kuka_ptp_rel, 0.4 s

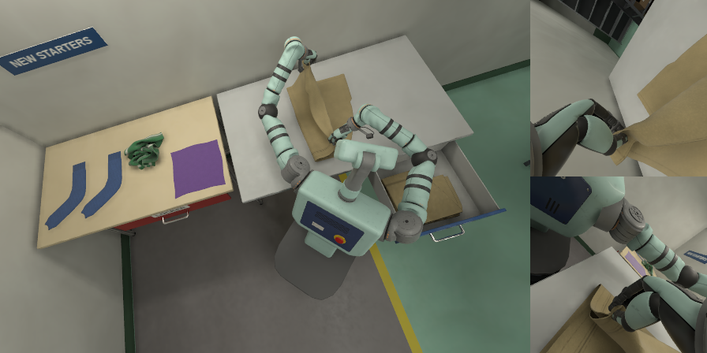R joints 108 20 -58 86 145 -87 -23, 396 164 884, -12 12 -99, -70 69 17, 0, tips 8 39 101, 18 45 104, 4 51 107. L joints 87 81 -25 69 112 -102 4, 667 466 988, 13 24 -96, -87 49 1, 0, tips 12 -38 102, 14 -50 105, 3 -48 104. Torso joints 79. Base. Camera -200 -11 1986, 24 31 -92, 54 -83 -14

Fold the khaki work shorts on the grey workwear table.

R: PTP_REL {A1 -0.26, A2 0.13, A3 0.08, A4 -0.37, A5 0.31, A6 -0.34, A7 -0.40}
L: PTP_REL {A1 0.51, A2 -0.66, A3 -0.32, A4 -0.60, A5 -0.49, A6 -0.13, A7 -0.06}
SET_base({forward -0.7, left 0.6, turn_left -0.01})
